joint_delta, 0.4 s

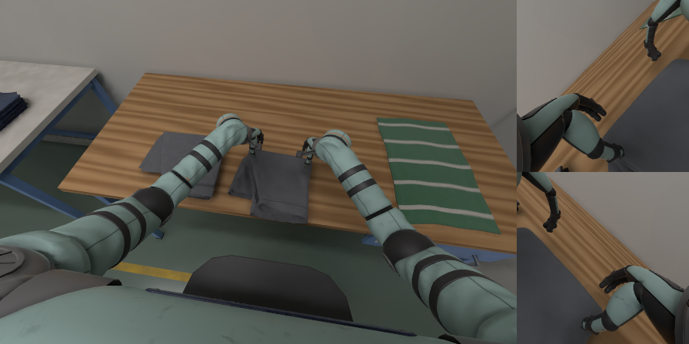R joints 33 13 -27 75 33 -72 54, 558 -92 869, -1 14 -99, 100 5 0, 54, tips 13 6 105, 18 73 105, 3 73 105. L joints 37 13 -25 69 41 -67 37, 572 87 870, -3 -14 -99, -97 23 0, 54, tips 13 -6 105, 18 -72 105, 3 -73 105. Torso joints 354. Base. Head 8 55. Camera 81 10 1471, 54 8 -84, 14 -99 0

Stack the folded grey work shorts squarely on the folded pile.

R522499482459500505518501t500500500i500500500m500500500 L530498476443506520499501t500500500i500500500m500500500 B500500500
